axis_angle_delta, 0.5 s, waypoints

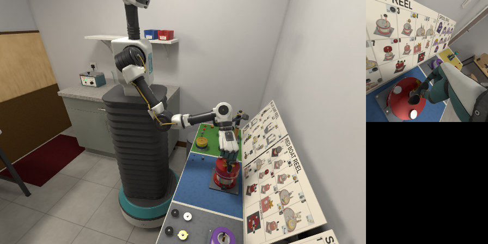R 508 -412 171, 0 0 -100, 23 -97 0, 9, tips 14 30 124, 15 64 125, 6 45 63, -10 42 56, -22 42 51. Base. Camera 334 -1015 712, -6 86 -51, 100 8 2

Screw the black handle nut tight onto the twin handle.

position: 0.1 -0.1 0.0; rotation: -0.01 0.01 1.00 44.6; gripper: 1.6; thumb: -0.1 -0.5 0.0; index: 0.0 0.5 0.0; middle: 0.0 0.0 0.0; ring: 0.1 -0.1 0.0; little: 0.1 -0.1 0.1
base: 0.0 0.0 0.0
